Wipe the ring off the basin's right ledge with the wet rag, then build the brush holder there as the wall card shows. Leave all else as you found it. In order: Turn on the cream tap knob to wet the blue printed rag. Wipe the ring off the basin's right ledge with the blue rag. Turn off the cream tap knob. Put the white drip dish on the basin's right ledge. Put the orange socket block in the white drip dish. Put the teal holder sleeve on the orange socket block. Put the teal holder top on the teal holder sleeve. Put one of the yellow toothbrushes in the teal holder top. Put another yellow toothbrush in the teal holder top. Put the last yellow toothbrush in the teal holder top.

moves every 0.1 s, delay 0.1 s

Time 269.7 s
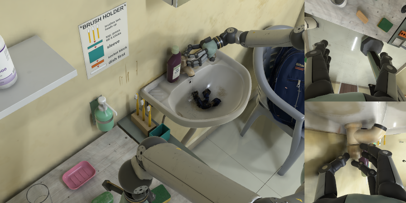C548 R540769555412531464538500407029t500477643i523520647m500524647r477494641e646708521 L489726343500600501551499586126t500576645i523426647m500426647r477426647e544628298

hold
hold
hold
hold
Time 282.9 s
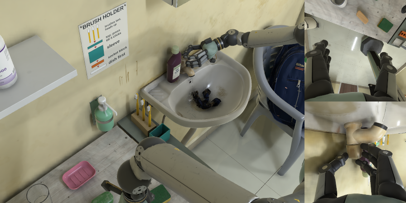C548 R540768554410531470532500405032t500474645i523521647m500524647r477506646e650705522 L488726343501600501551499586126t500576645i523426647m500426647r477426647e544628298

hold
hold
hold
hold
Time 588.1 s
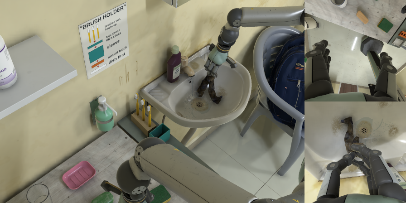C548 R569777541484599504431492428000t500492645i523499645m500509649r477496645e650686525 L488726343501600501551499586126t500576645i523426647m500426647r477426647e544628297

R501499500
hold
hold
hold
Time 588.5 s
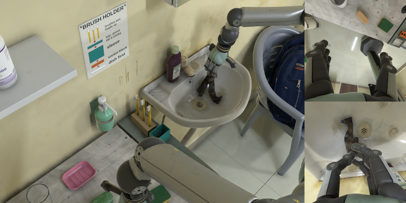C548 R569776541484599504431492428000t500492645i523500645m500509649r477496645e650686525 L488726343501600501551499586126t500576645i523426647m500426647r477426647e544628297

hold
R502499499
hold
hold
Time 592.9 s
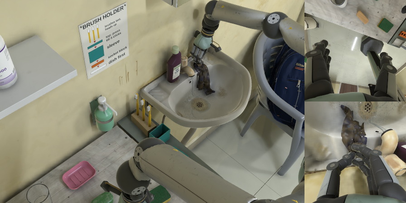C548 R555779565484598493432484429000t500492645i523500645m500509650r477496645e612688511 L488726343501600501551499586126t500576645i523426647m500426647r477426647e544628297

hold
hold
hold
hold
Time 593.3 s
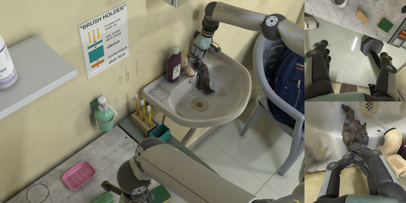C548 R555780566484598494431484429000t500492645i523500645m500509650r477496645e612689510 L488726343501600501551499586126t500576645i523426647m500426647r477426647e544628297

R502500498
R503500497
hold
hold
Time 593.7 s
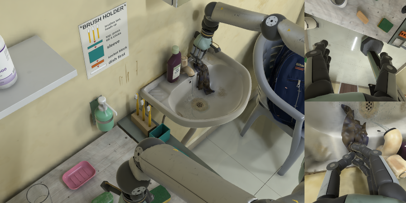C548 R555780565484599494431484429000t500492645i523500645m500509650r477496645e612689511 L488726343501600501551499586126t500576645i523426647m500426647r477426647e544628297

hold
hold
hold
hold
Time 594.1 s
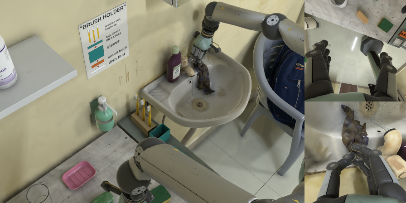C548 R555780565484598494431484429000t500492645i523500645m500509650r477496645e612689511 L488726343501600501551499586126t500576645i523426647m500426647r477426647e544628297

hold
hold
R502500498
R500502496
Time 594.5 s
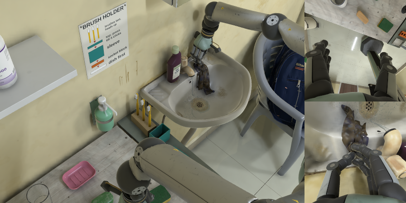C548 R555780565484598494431484429000t500492645i523500645m500509650r477496645e612689511 L488726343501600501551499586126t500576645i523426647m500426647r477426647e544628297

R497504492
R493504488
R493502488
R501501496t500508496m500488495
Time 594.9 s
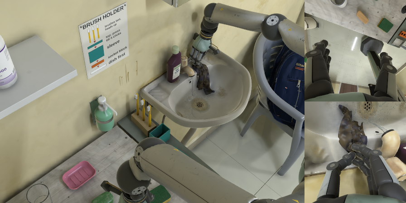C548 R553781563484599494431484429000t500492645i523500645m500509650r477496645e612689511 L488726343501600501551499586126t500576645i523426647m500426647r477426647e544628297

R509502506t500509496i500500499r500499500
R514503511t500511495i500499499m500487494r500499499
R513502509t500512495m500486494r500498499
R505503501t500513494i500497499m500485494r500498499
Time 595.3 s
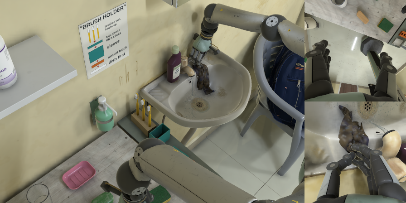C548 R554782564484598494431484429000t500492645i523501645m500509649r477496645e612690510 L488726343501600501551499586126t500576645i523426647m500426647r477426647e544628297

R496503492r500498499
R491502487
R491502487
R499503495
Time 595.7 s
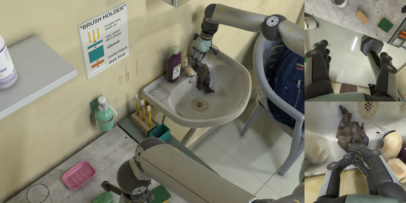C548 R554782563484599494431484429000t500493645i523498644m500510649r477494644e612690510 L488726343501600501551499586126t500576645i523426647m500426647r477426647e544628297

R509503505
R514503511
R514503511
R505504501
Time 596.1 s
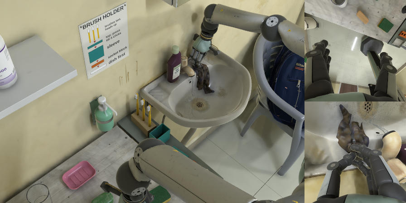C548 R554782564484598493431484429000t500494645i523499644m500510650r477494644e612690510 L488726343501600501551499586126t500576645i523426647m500426647r477426647e544628297

R496504492
R491503487
R491504487501500501500
R498504497505500504500
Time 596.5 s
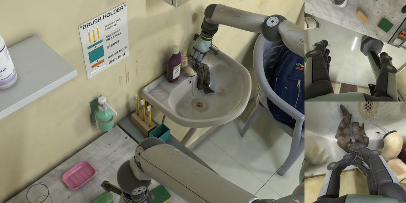C548 R554782563484599494431484429000t500494645i523497643m500510650r477494644e612690510 L488726343501600501551499586126t500576645i523426647m500426647r477426647e544628297

R506502508510500508500
R510502515512500510500
R509502516512500510500
R500503507512500510500
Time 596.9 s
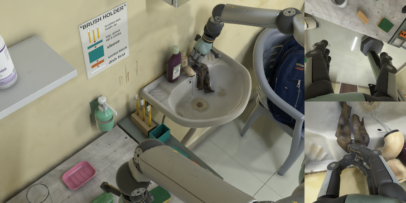C548 R554782565475597505432487427000t500494645i523498643m500510650r477494644e630688520 L488726343501600501551499586126t500576645i523426647m500426647r477426647e544628297

R490503497512501510500
R485503492512501510500
R486503492511500510500
R497502499507500507500
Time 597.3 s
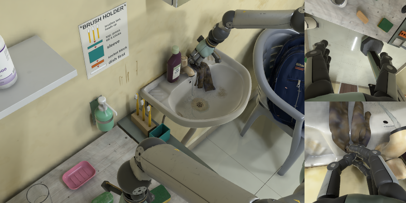C548 R551782566462590522433490426000t500494645i523494641m500510650r477494644e643690523 L488726343501600501551499586126t500576645i523426647m500426647r477426647e544628298

R508503508
R512503513
R512503512
R504504503
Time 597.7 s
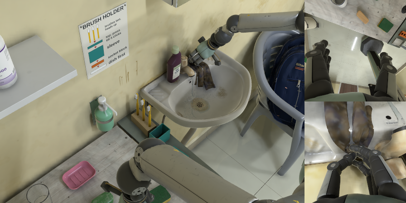C548 R551781567457586527434491425000t500494645i523496642m500510650r477494644e648690524 L488726343501600501551499586126t500576645i523426647m500426647r477426647e544628298

R496504494
R491504488
R490504488
R499504497
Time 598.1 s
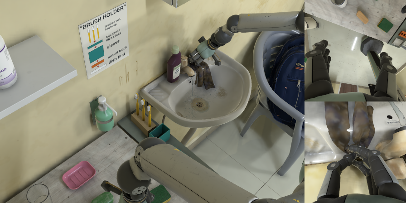C548 R550781567457586527434491426000t500494645i523493641m500510650r477494644e647691524 L488726343501600501551499586126t500576645i523426647m500426647r477426647e544628298

R508504506
R513504511
R513504512
R505505503
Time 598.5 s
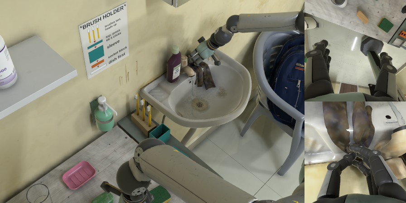C548 R551781567457586527434491425000t500494645i523496642m500510650r477494644e648691524 L488726343501600501551499586126t500576645i523426647m500426647r477426647e544628297

R496505494
R491505488
R490504488
R499504497
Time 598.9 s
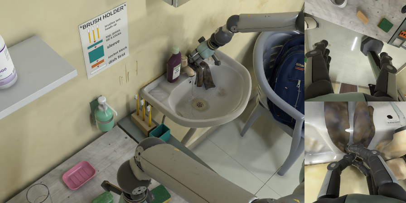C548 R550782567457586528434491426000t500494645i523492640m500510650r477494644e647691524 L488726343501600501551499586126t500576645i523426647m500426647r477426647e544628298

R508504506
R513504511
R515504513
R511505509
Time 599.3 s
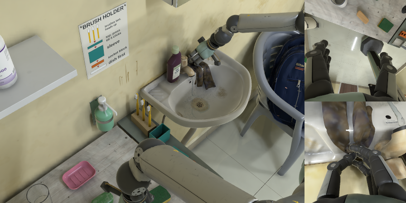C548 R551781567457586527434491425000t500494645i523496642m500510650r477494644e648691524 L488726343501600501551499586126t500576645i523426647m500426647r477426647e544628297

hold
R504505502
hold
hold
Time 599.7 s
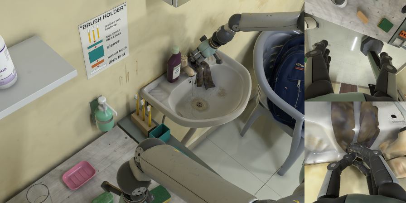C548 R552781569457586527434490425000t500494645i523497643m500510650r477494644e649691524 L488726343501600501551499586126t500576645i523426647m500426647r477426647e544628298

hold
hold
hold
hold
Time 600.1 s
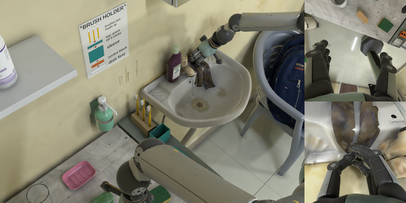C548 R552781569457586527434490425000t500494645i523497643m500510650r477494644e649691524 L488726343501600501551499586126t500576645i523426647m500426647r477426647e544628298

hold
hold
hold
hold
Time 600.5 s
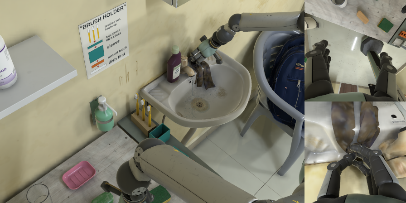C548 R552781569457586527434490425000t500494645i523497643m500510650r477494644e649691524 L488726343501600501551499586126t500576645i523426647m500426647r477426647e544628298

hold
hold
hold
hold
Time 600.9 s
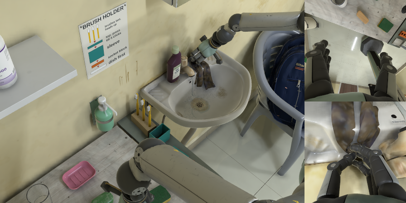C548 R552781569457586527434490425000t500494645i523497643m500510650r477494644e649691524 L488726343501600501551499586126t500576645i523426647m500426647r477426647e544628298

hold
hold
hold
hold
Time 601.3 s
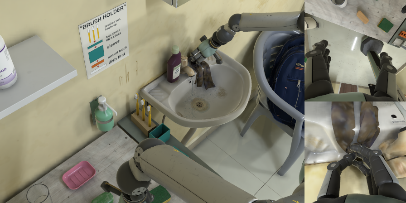C548 R552781569457586527434490425000t500494645i523497643m500510650r477494644e649691524 L488726343501600501551499586126t500576645i523426647m500426647r477426647e544628298

hold
hold
R502499500
R505495498500500499500
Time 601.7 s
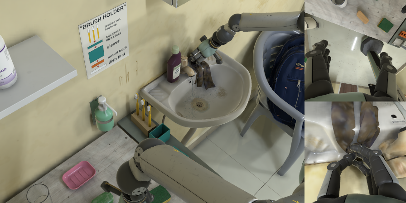C548 R552781569457586527434490425000t500494645i523497643m500510650r477494644e649691524 L488726343501600501551499586126t500576645i523426647m500426647r477426647e544628298

R509491493499500498500
R515490481497501494500t500508496i500502501m500486494r500502501
R519491469494501489500t500505498i500503502m500487495r500503502
R520493463491501486500
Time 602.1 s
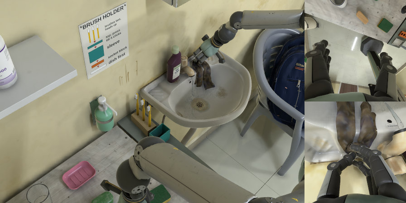C548 R556779566461589525433492426000t500494645i523498644m500510650r477494644e652689525 L488726344501600500551499586126t500576645i523426647m500426647r477426647e544628297

R520497460490501484500t500507497i500501501r500501501
R520499460490501483500t500508496m500486495
R520500463490501484500t500509495i500498499m500485494r500499499
R515499472492501488500t500511495m500484494r500498499e481495497
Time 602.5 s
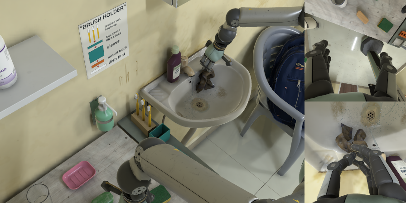C548 R565778549482597513431497428000t500494645i523500645m500510650r477496645e648686524 L488726343501600501551499586126t500576645i523426647m500426647r477426647e544628297

R510498482495501492500t500512494i500497499m500484493r500497498e485495497
R506498490t500510495i500499499r500499499
R503499495499500498500t500506497i500502501m500487495r500502501
Rt500505498
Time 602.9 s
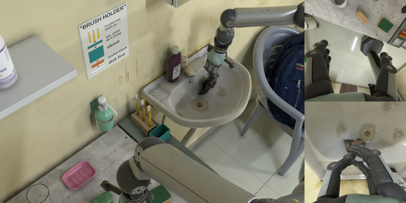C548 R570777540494600506430500429000t500494645i523498644m500510650r477494644e643684524 L488726343501600501551499586126t500576645i523426647m500426647r477426647e544628297

R501500499
hold
hold
hold
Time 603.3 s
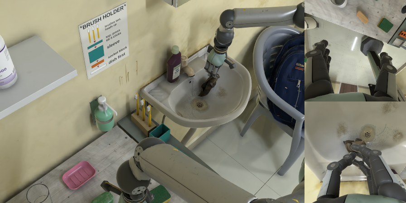C548 R570777540496600505430501429000t500494645i523500645m500510650r477496645e643684524 L488726343501600501551499586126t500576645i523426647m500426647r477426647e544628297

hold
R500498500
hold
hold
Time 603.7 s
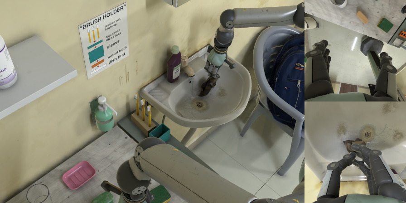C548 R570777540496600505430501429000t500494645i523500645m500510650r477496645e643684524 L488726343501600501551499586126t500576645i523426647m500426647r477426647e544628297

R501499500
hold
hold
hold
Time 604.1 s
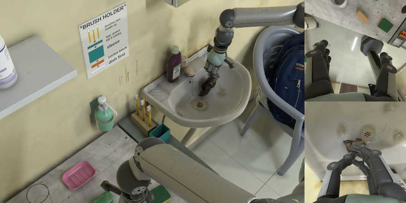C548 R570777540496600505430501429000t500494645i523500645m500510650r477496645e642684524 L488726343501600501551499586126t500576645i523426647m500426647r477426647e544628297

hold
hold
hold
hold
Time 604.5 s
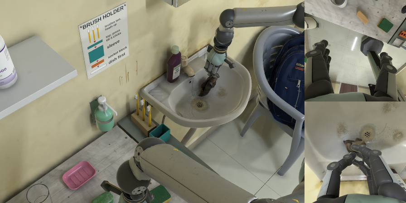C548 R570777540496600505430501429000t500494645i523500645m500510650r477496645e642684524 L488726343501600501551499586126t500576645i523426647m500426647r477426647e544628297

hold
hold
hold
hold
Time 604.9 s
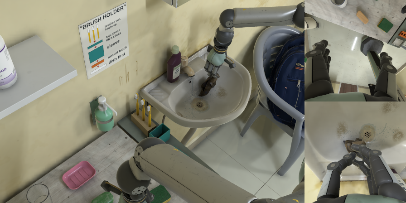C548 R570777540496600505430501429000t500494645i523500645m500510650r477496645e642684524 L488726343501600501551499586126t500576645i523426647m500426647r477426647e544628297

hold
hold
hold
hold
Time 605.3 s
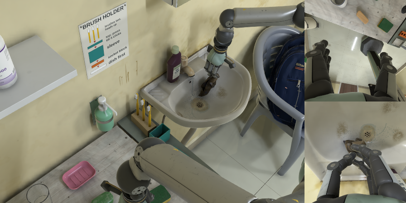C548 R570777540496600505430501429000t500494645i523500645m500510650r477496645e642684524 L488726343501600501551499586126t500576645i523426647m500426647r477426647e544628297

hold
hold
hold
hold
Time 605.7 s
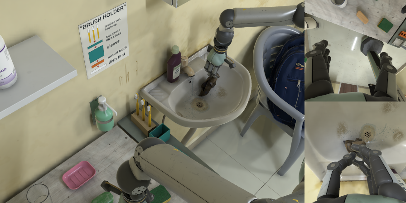C548 R570777540496600505430501429000t500494645i523500645m500510650r477496645e642684524 L488726343501600501551499586126t500576645i523426647m500426647r477426647e544628297

hold
hold
hold
hold
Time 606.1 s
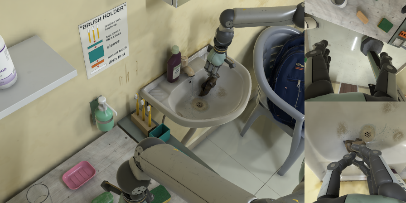C548 R570777540496600505430501429000t500494645i523500645m500510650r477496645e642684524 L488726343501600501551499586126t500576645i523426647m500426647r477426647e544628297

hold
hold
hold
hold
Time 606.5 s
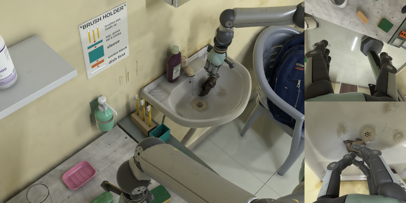C548 R570777540496600505430501429000t500494645i523500645m500510650r477496645e642684524 L488726343501600501551499586126t500576645i523426647m500426647r477426647e544628297

hold
hold
hold
hold
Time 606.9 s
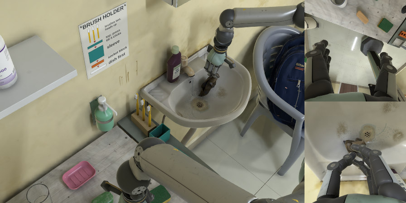C548 R570777540496600505430501429000t500494645i523500645m500510650r477496645e642684524 L488726343501600501551499586126t500576645i523426647m500426647r477426647e544628297

hold
hold
hold
hold
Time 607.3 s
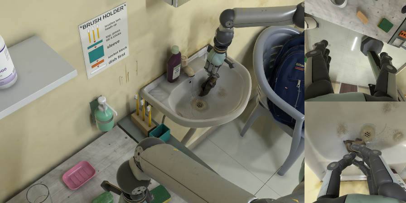C548 R570777540496600505430501429000t500494645i523500645m500510650r477496645e642684524 L488726343501600501551499586126t500576645i523426647m500426647r477426647e544628297

hold
hold
hold
hold
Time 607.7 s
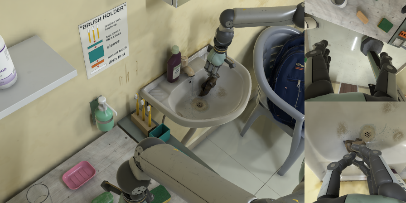C548 R570777540496600505430501429000t500494645i523500645m500510650r477496645e642684524 L488726343501600501551499586126t500576645i523426647m500426647r477426647e544628297

hold
hold
hold
hold
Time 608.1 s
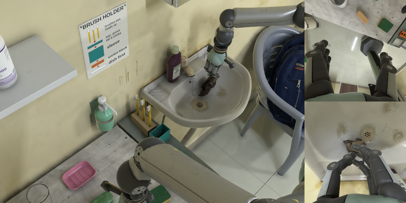C548 R570777540496600505430501429000t500494645i523500645m500510650r477496645e642684524 L488726343501600501551499586126t500576645i523426647m500426647r477426647e544628297

hold
hold
hold
hold
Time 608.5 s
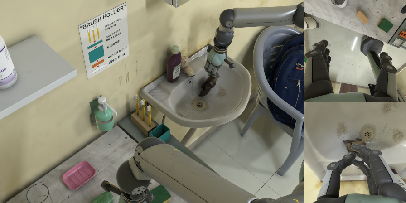C548 R570777540496600505430501429000t500494645i523500645m500510650r477496645e642684524 L488726343501600501551499586126t500576645i523426647m500426647r477426647e544628297

hold
hold
hold
hold
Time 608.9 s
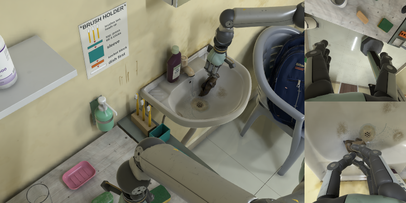C548 R570777540496600505430501429000t500494645i523500645m500510650r477496645e642684524 L488726343501600501551499586126t500576645i523426647m500426647r477426647e544628297

hold
hold
hold
hold
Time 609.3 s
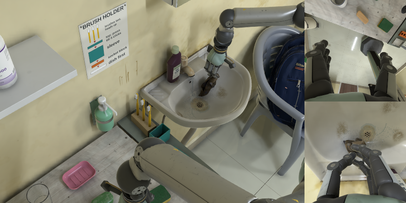C548 R570777540496600505430501429000t500494645i523500645m500510650r477496645e642684524 L488726343501600501551499586126t500576645i523426647m500426647r477426647e544628297

hold
hold
hold
hold
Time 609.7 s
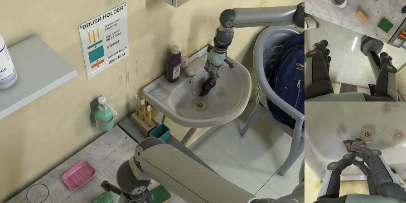C548 R570777540496600505430501429000t500494645i523500645m500510650r477496645e642684524 L488726343501600501551499586126t500576645i523426647m500426647r477426647e544628297

hold
hold
hold
hold
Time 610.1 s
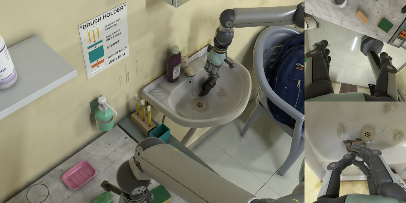C548 R570777540496600505430501429000t500494645i523500645m500510650r477496645e642684524 L488726343501600501551499586126t500576645i523426647m500426647r477426647e544628297

hold
hold
hold
hold
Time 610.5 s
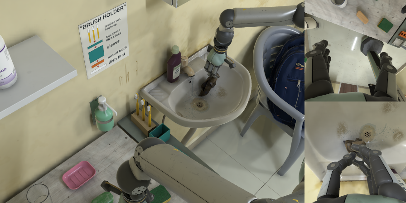C548 R570777540496600505430501429000t500494645i523500645m500510650r477496645e642684524 L488726343501600501551499586126t500576645i523426647m500426647r477426647e544628297

hold
hold
R504504496
R508511491499500500500
